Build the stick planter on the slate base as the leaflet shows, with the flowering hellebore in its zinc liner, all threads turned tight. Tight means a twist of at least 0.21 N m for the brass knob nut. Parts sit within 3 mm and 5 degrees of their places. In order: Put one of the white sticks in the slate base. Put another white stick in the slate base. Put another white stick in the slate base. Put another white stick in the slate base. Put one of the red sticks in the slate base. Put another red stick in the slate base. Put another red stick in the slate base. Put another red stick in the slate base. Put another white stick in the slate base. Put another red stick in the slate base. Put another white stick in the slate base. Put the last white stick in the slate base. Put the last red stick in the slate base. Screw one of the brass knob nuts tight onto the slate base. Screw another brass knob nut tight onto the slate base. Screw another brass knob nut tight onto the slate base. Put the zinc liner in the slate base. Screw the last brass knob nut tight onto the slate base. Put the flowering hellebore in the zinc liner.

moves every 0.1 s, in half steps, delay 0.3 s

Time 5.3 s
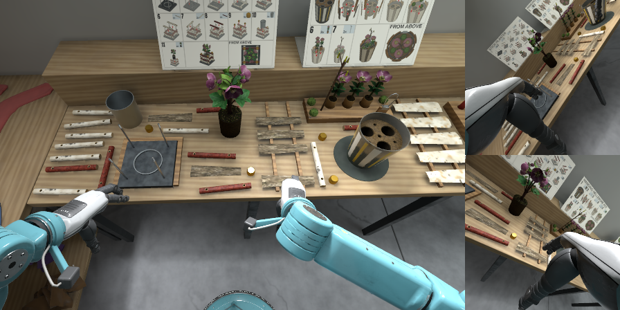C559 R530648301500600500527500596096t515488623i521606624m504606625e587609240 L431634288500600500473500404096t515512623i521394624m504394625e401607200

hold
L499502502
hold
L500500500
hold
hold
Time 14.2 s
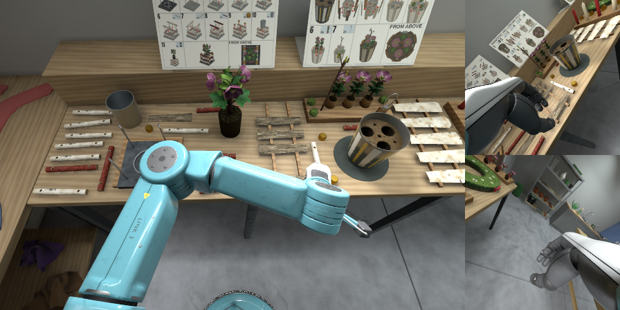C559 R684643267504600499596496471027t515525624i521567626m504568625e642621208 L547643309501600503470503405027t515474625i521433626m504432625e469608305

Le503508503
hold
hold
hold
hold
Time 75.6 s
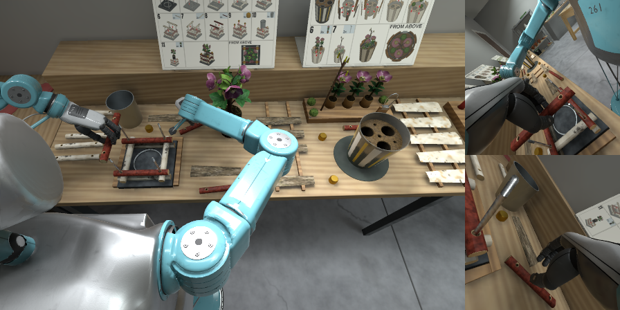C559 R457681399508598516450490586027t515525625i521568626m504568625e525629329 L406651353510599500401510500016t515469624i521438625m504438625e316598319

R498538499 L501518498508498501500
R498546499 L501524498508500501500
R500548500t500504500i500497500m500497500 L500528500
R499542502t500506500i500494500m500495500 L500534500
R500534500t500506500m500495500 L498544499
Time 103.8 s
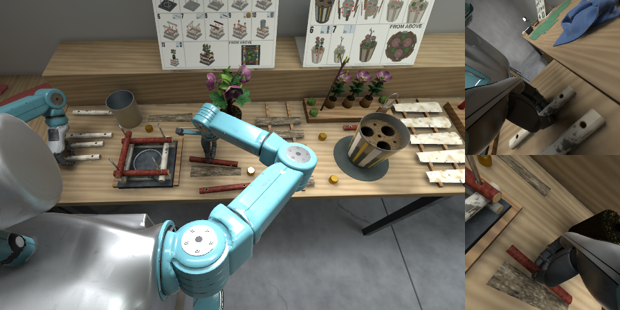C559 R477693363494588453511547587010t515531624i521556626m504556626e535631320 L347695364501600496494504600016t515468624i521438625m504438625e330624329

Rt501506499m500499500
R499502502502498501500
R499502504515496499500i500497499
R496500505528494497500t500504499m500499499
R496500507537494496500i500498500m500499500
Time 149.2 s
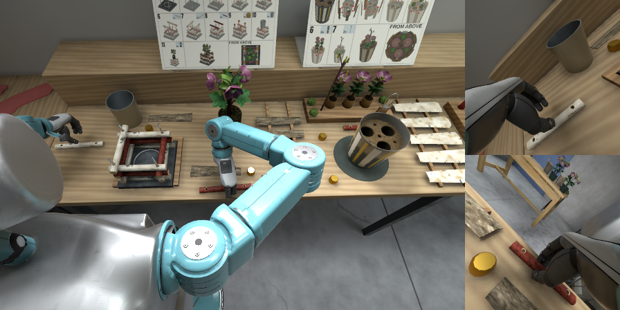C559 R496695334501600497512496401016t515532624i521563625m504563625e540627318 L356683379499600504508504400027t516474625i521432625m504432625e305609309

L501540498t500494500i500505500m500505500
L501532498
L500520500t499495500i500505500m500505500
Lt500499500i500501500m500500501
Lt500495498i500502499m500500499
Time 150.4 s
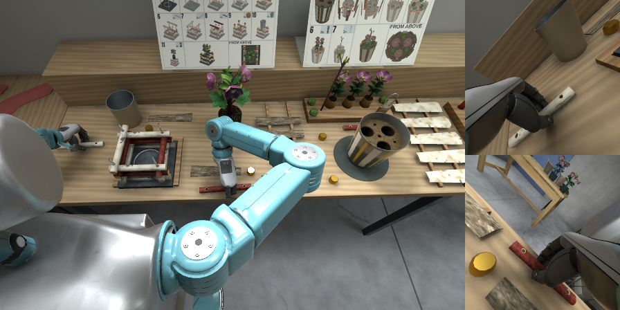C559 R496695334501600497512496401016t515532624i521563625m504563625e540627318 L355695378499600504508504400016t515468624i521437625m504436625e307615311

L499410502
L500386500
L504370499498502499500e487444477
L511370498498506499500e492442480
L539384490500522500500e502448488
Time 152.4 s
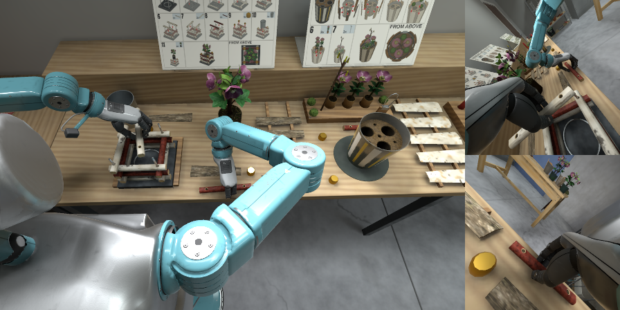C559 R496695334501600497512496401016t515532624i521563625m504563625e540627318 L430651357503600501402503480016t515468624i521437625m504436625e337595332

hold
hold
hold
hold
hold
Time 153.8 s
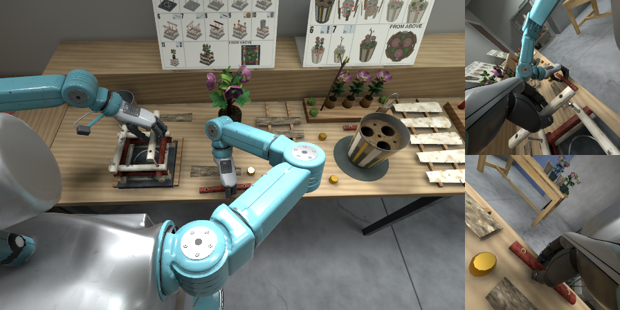C559 R496695334501600497512496401016t515532624i521563625m504563625e540627318 L438651355504600500400504495016t515468624i521437625m504436625e344598335

L501528498500502500500
L500532500
L499540502
L500548500t500495499i500503499m500501500
L502554501t500501500i500499500m500499500
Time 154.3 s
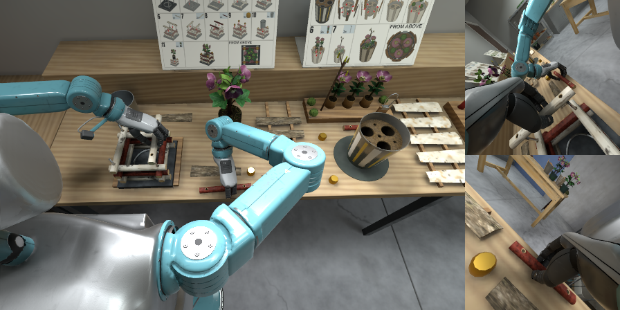C559 R496695334501600497512496401016t515532624i521563625m504563625e540627318 L438657354504600501400504497016t515468624i521437625m504436625e344602335

L502542501t499506501i500495501
L500520500t500506501i500495501m500497500
Lt500507501i500495501m500496501
Lm500497500
Lt500505500m500498500
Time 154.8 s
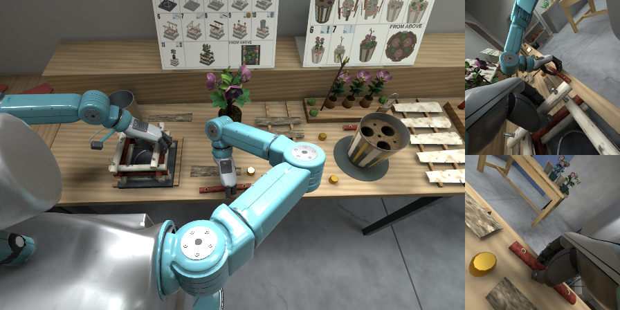C559 R496695334501600497512496401016t515532624i521563625m504563625e540627318 L438668354504600501400504497016t515467624i520437625m504436625e345607336

Lt500503500i500499500m500499500
hold
L501496498499500502500t500500501m500500501
L501486492
L502478488499500504500t500499500i501500500
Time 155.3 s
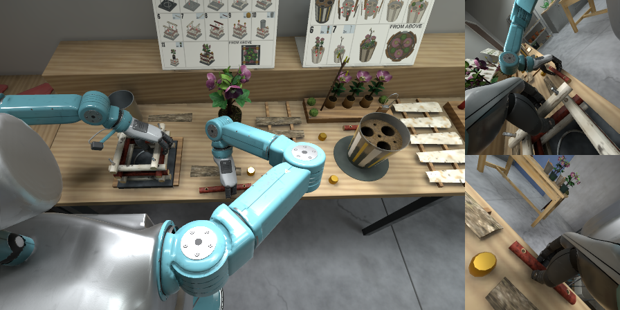C559 R496695334501600497512496401016t515532624i521563625m504563625e540627318 L438668354504600501400504497027t515474624i521433625m504432625e344608336

L501474485499500504500
L501474485499500504500t500493500i500505500m500506500
L502474488499500504500t500495500i500505500
L502482488t500495500i500505500m500506500
L502492494t500495500i500505500m500506500
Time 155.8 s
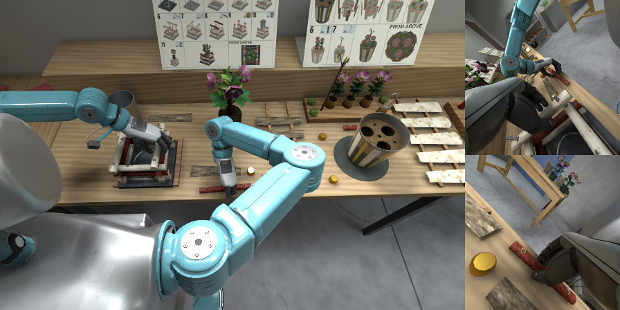C559 R496695334501600497512496401016t515532624i521563625m504563625e540627318 L438663352501600500400501497026t515473624i521433625m504432626e345604336

Lt500495500i500505500m500506500
Lt500495500i500505500
Lt500496499i500503499m500502499
Lt500498500i500502500
hold
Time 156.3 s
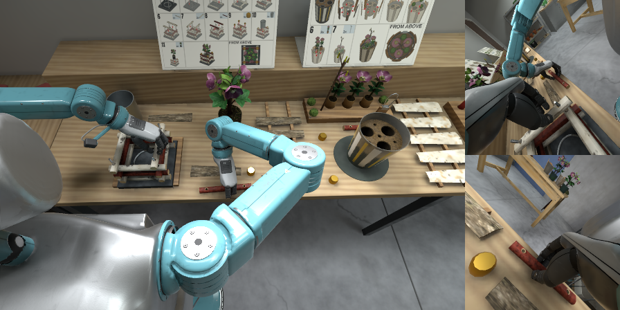C559 R496695334501600497512496401016t515532624i521563625m504563625e540627318 L438660350500600500400500497007t516464625i521442626m504443626e345602336

hold
L500502500
L500506500
L500510500
L500510500
L500510500
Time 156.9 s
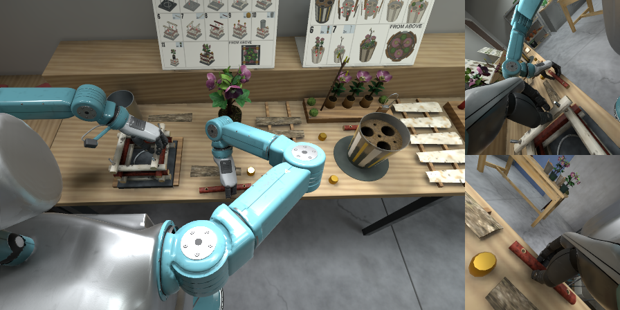C559 R496695334501600497512496401016t515532624i521563625m504563625e540627318 L438660350500600500400500497004t516462625i521444626m504444625e345602336

L500510500
L500510500
L500510500
L500510500
L500510500e502498501
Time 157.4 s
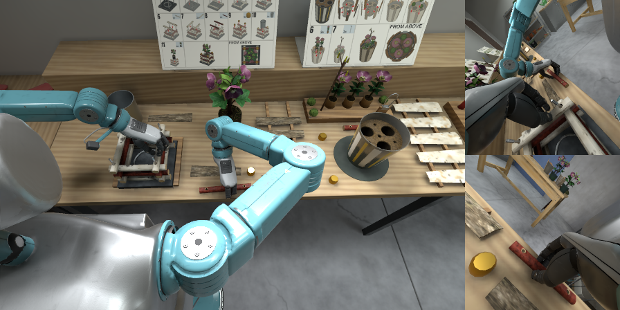C559 R496695334501600497512496401016t515532624i521563625m504563625e540627318 L438663350500600500400500497004t516462625i521444626m504444625e345604336

L500508500
L500506500
R500500500 L500500500t499501500
hold
Lt499500499
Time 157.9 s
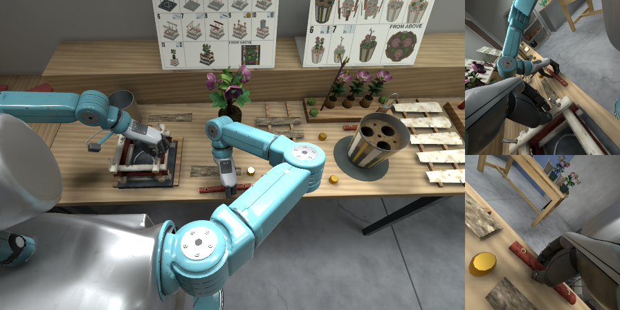C559 R496695334501600497512497401016t515532624i521563625m504563625e540627318 L438664350500600500400500497004t516462625i521444626m504443625e345603336

hold
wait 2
R500476500 L500476500
R500448500 L496450501
R500414500 L473426497t500500501
R500390500e513436500 L445422494
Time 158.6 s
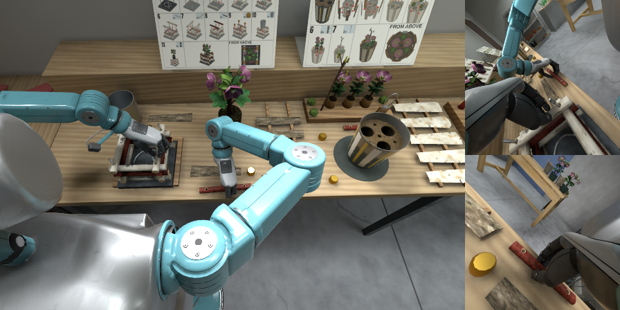C559 R496695334501600496512496401016t515532624i521563625m504563625e540627318 L438664350500600500400500497004t515463624i521444626m504443625e346603336

R497376501e507414504 L408446490
R487374502e497410508 L382480487
R459388503e478416520 L371500488500500500500
R428408507498502499500e453430539 L369508487
R399442512e431454555 L372520486
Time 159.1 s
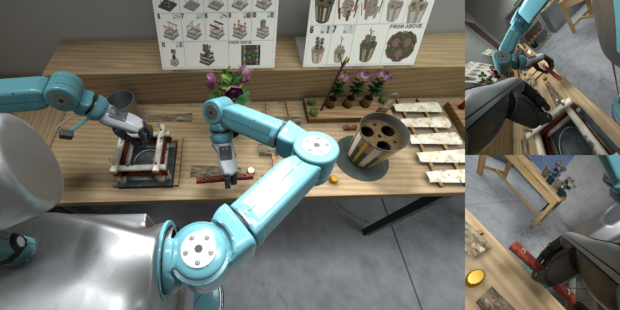C559 R496668335501600497512497401016t515532624i521563625m504563625e542609318 L424648348500600500400500497004t514463625i521444626m504443625e328597328

R381476515500504500500 L375536487
R372494516500504500500 L382548487
R370500515t501508498m500497499e397498556 L394550489e444526422
R371502513499504502500e391496547 L418540491e465514442
R373502514e388502538 L445526494
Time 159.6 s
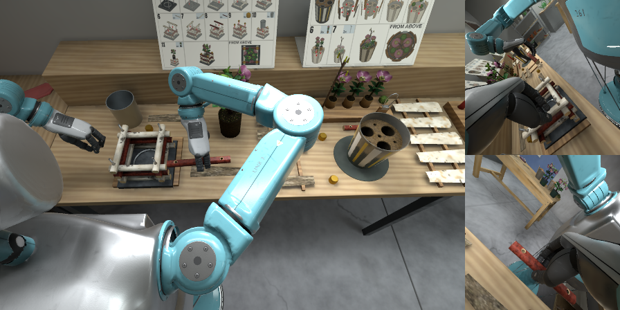C559 R472651337502600497510496401016t515532624i521563625m504563625e523598332 L390653345501600501400501497004t514463625i521444626m504443625e304606306

R375502515501504503500e389506528 L473514497
R384502513e392516520
R410502510e414516511
R441502507499502502500e442508503 L500500500
R471502505e475502500
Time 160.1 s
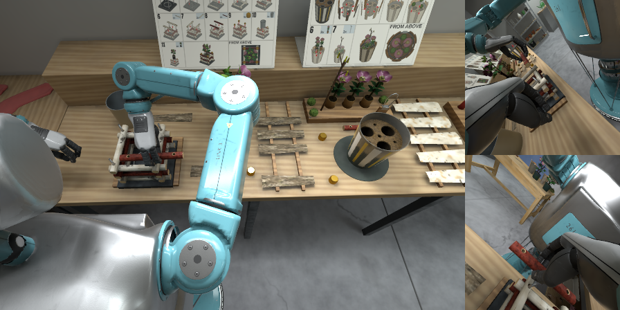C559 R438651341501600496507496400016t515532624i521563625m504563625e493599341 L374661343500600500400500497004t514463625i521444626m504443625e298608297

R491502501e494502500
R499500502502500501500
hold
hold
R500502500t501510497
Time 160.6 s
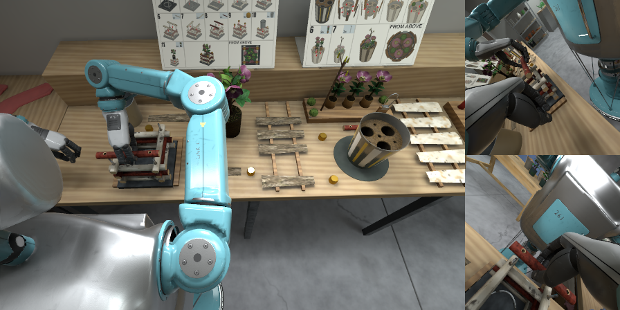C559 R427651342501600496506496400016t515532624i521563625m504563625e485600342 L374661343500600500400500497004t514463625i521444626m504443625e298608297

R500510500499500502500
R499518502
R499522502501500503500
R500524500
R500526500
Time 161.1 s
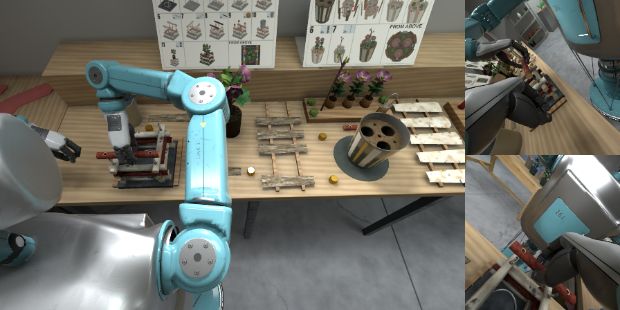C559 R427653342500600496506496400016t516532624i521563625m504563625e485602342 L374661343500600500400500497004t514463625i521444626m504443625e298608297

R500528500t500507498i500496499m500498499
R500532500t500502500i500499500m500499500
R500534500t500499500i500501500m500501500
R500522500t500499500i500501500m500501500
R500508500t500498500i500502500m500502500
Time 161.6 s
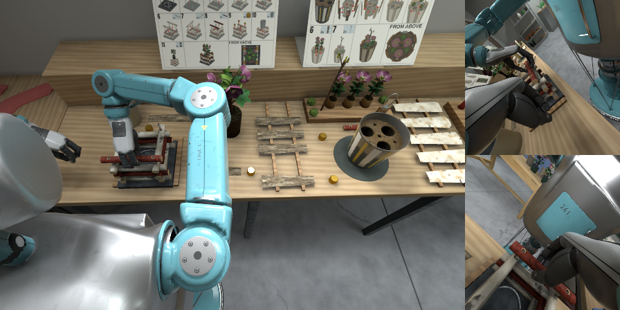C559 R427660342499600497506497400017t515532624i521563625m504563625e485606342 L374661343500600500400500497004t514463625i521444626m504443625e298608297

Rt500498500i500503500m500503500
Rt500496500i500504500m500504500
Ri500502500
Rt500497500
R502494501t500499500m500499500 L503498499t501502500i500498500m500498501
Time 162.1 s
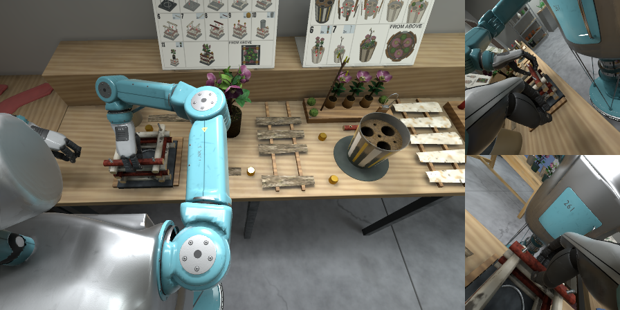C559 R427663342499600497506497400024t515528625i521567625m504567625e485608342 L374661343500600500400500497004t514463625i521444626m504443625e298608297

R504472499m500499500 L516490495t501508500i500492500m500492501
R511446499 L537478489t500513500i500487500m500487500
R529414501e529452495 L563464481t500516500i500484500m500485500
R550396502e545444492 L586456476i500489500
R580420502e570456488 L600458473m500494500
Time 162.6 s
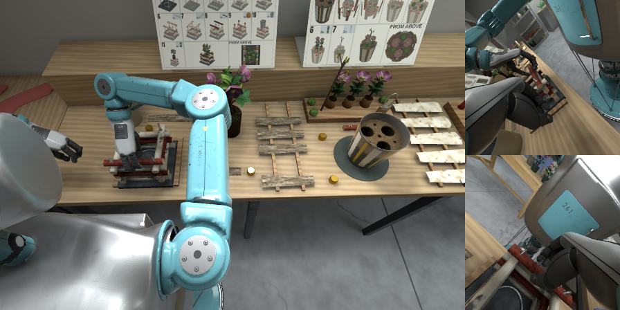C559 R428657342499600497506497400027t515526625i521568625m504568625e487605342 L378659342500600500400500497018t515469625i521437626m504436626e299607299

R601462502e588478483 L605466470
R590496503 L608476469
R563514502 L599486470501502498500
R530512500 L573494478e554478546
R508504501 L547498486e539480528
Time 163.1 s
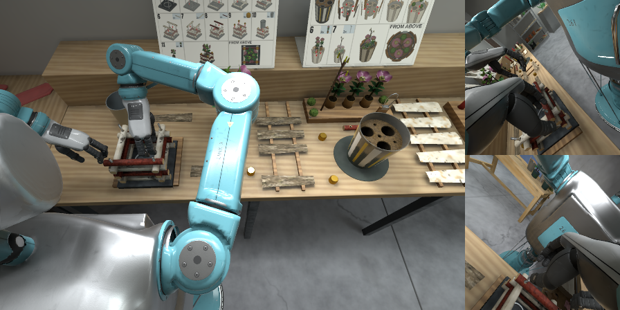C559 R446641343499600497506497400027t515526625i521568625m504568625e501596339 L401649336499600500400499497040t515481625i521426626m504426625e308601311

L523500493e519490513
Le503500503
hold
hold
hold
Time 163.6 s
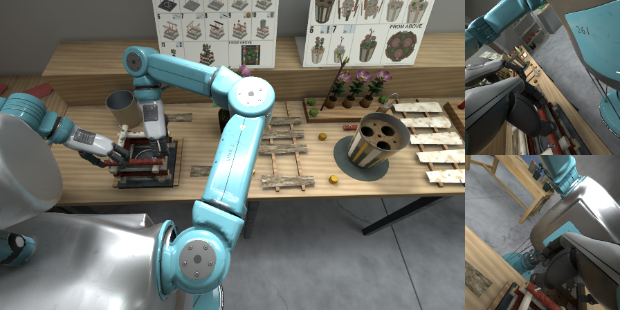C559 R452643343499600497506497400027t515526625i521568625m504568625e508597338 L415648331500600500400500498040t515481625i521426626m504426625e320596322

B500497500
B500491500
B501484500
L504500499 B501477500
B501471500
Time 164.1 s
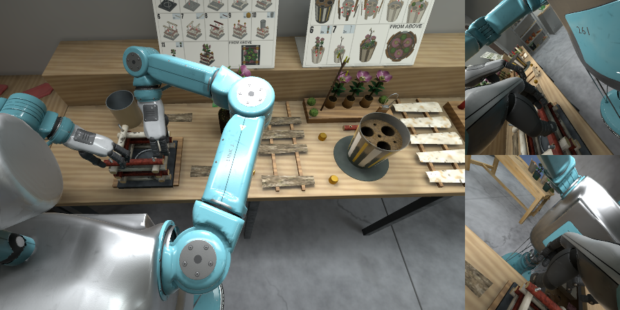C559 R453643343500600497506497400027t515526625i521568625m504568625e510597338 L416648331501600500400501498040t515481625i521426626m504426625e322596322

B501465500
B501460500
B501455501
B502450501
B502445500
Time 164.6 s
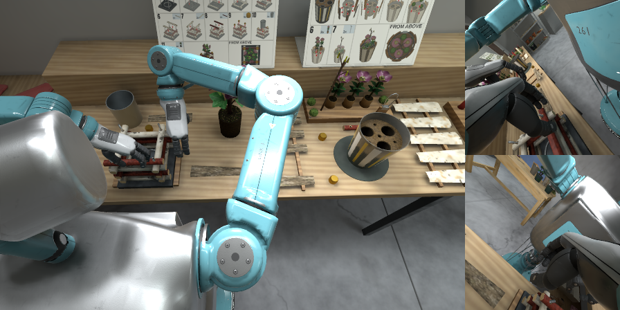C559 R470643344499600497506497400027t515526625i521568625m504568625e527597339 L434648332500600500400500498040t515481625i521426626m504426625e339596323

B502442500
B502438500
B502435500
B502433500
B502432501
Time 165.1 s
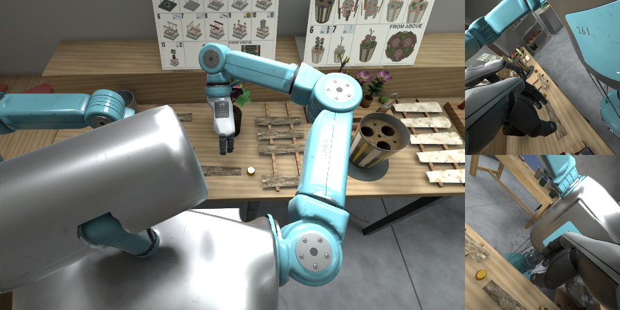C559 R502643346499600497507497400027t515526625i521568625m504568625e558597341 L465648334500600500400500497040t515481625i521426626m504426625e370596325

B502430501
B502430500
B502430500
B502430500
B502431501
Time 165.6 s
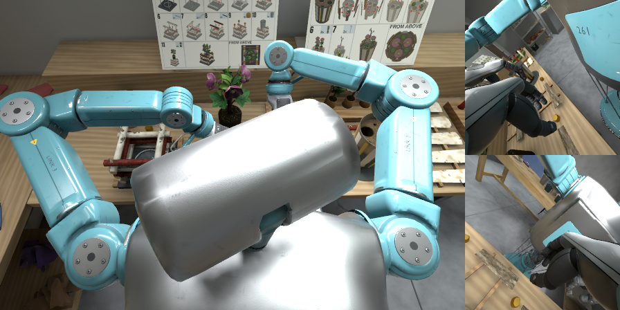C559 R536643348499600497507497400027t515526625i521568625m504568625e589597343 L500648336500600500400500497040t515481625i521426626m504426625e401596326

B502434501
B502437500
R498500499 B502439500
B502442500
B502447500
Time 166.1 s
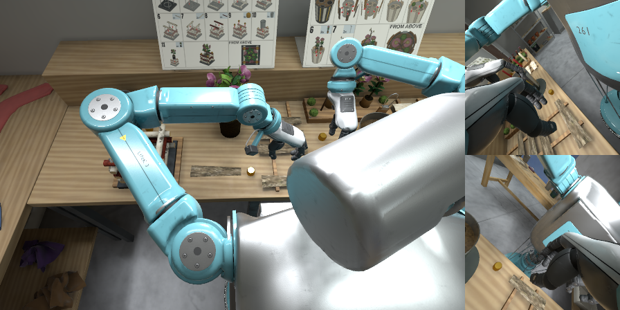C559 R575643350499600497507497400027t515526625i521568625m504568625e628597345 L538648338500600500400500497040t515481625i521426626m504426625e440596328

B502452500
B501457501
B501462501
B501467500
B501473500
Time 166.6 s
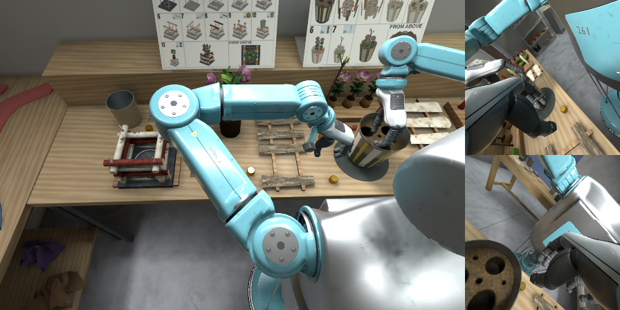C559 R605643352499600497507497400027t515526625i521568625m504568625e659598347 L568648340500600500400500497040t515481625i521426626m504426625e471596330

B500479500
B500486500
B500493500
hold
hold
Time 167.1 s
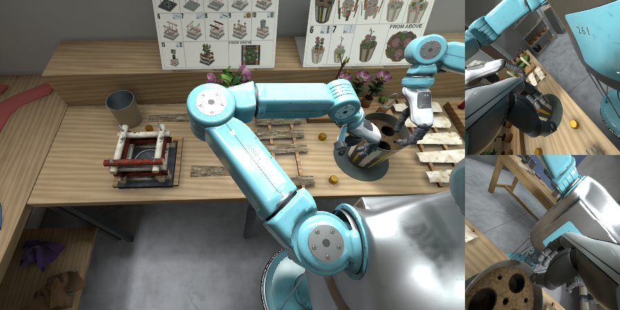C559 R620643353499600497507497400027t515526625i521568625m504568625e676598348 L584648341500600500400500497040t515481625i521426626m504426625e488596331

hold
hold
hold
hold
hold
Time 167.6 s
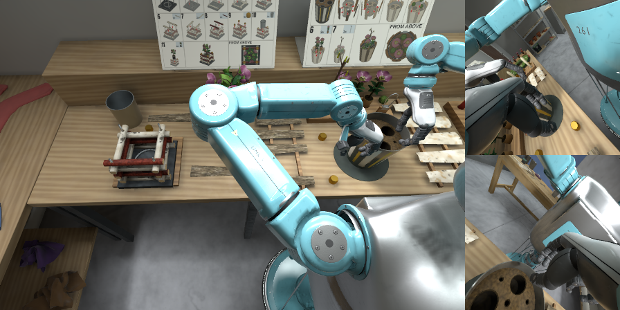C559 R621643353499600497507497400027t515526625i521568625m504568625e678598348 L585648341500600500400500497040t515481625i521426626m504426625e490596331

Li500499500
Lt500506501i500492502m500496501
Lt500517501i501480501m501486501
Lt500526499i502477500m502475501
Lt500525497i502480498m502474499
Li502487497m502482498
Li501493498
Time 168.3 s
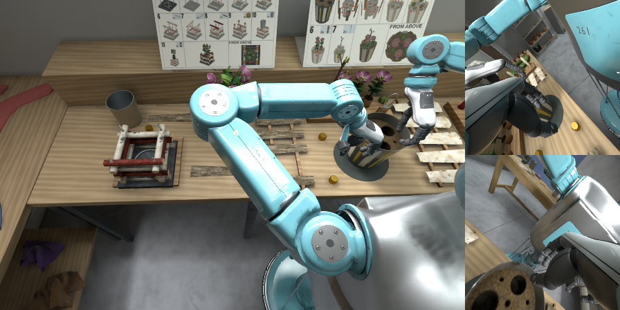C559 R621643353499600497507497400027t515526625i521568625m504568625e678597348 L585648341500600500400500497062t515491626i522412627m504417627e490596331

hold
Lm500499500
hold
hold
hold
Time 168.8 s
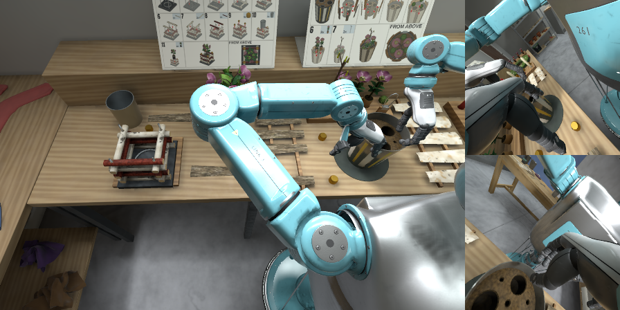C559 R621643353499600497507497400027t515526625i521568625m504568625e678597348 L585648341500600500400500497096t515512623i524396625m507394625e490596331

R513494519504500501500 L500524500t500491502i500503501m500504500
R526490543509500503500 L502552501t500486502i500509501m500509500
R542486569518502504500 L504586501t500484501i500511501m500512500
R556484591523502506500e519468487 L503610503t500488500i500512500m500512500e510552514
R563492602525502506500 L503618503500498500500t500490499i500510499m500512500
R563508602526502505500 L504612501t500488500i500511500m500512500
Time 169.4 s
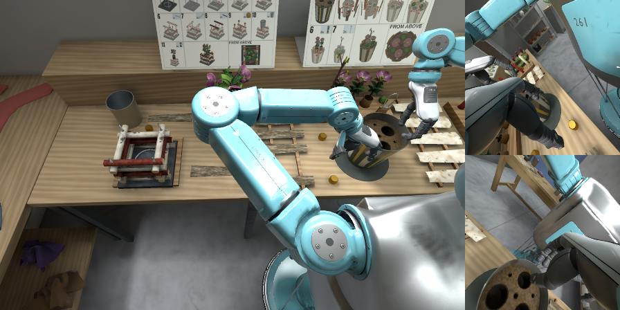C559 R626641362497600504506504400027t515526625i521568625m504568625e680597347 L585659341500600500400500497082t515499625i524403626m506402625e490601333

R556544591524502504500e513516498 L504590501t500492500i500512500m500512500
R547578579522500503500e513528500 L502560501t500494500i500512500m500512500
R538602562518500504500e509540505 L500530500t500497500i500505500m500505500
R530614548514500503500 Lt500497500i500505500m500505500
R524616540512500502500 Lt500497500
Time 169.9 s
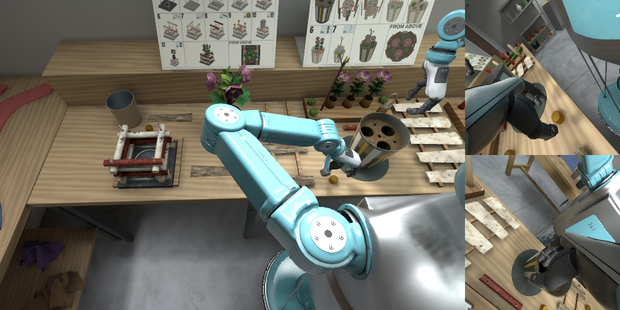C559 R641649388493597525504525403027t515526625i521568625m504567625e684597346 L586685342500600500400500496049t515485624i524421625m506421625e493616335

R521610537510500501500 Lt500499500i500501500m500501500
R516586527508502501500 Lt500495499i500503499m500503499
R509558516 Lt500499500i500501500m500501500
R504530508504500501500 Lt500496500i500503500m500502500
Lt500501501i500499501m500499501
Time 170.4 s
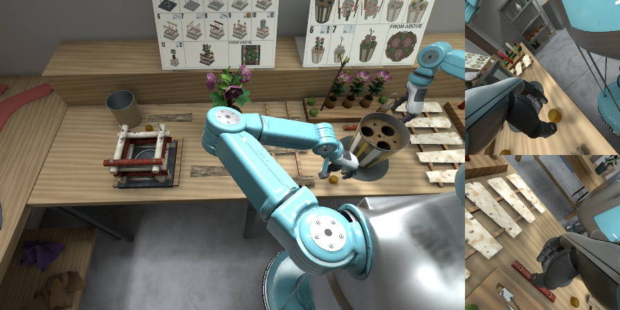C559 R648675398491594533503533406027t515526625i521568625m504567625e684609347 L586686342500600500400500496042t515482624i524425625m506425625e493616335

Lt500501500i500499500
Lm500499500
hold
hold
hold
R501522498t500501500i500498500m500499500
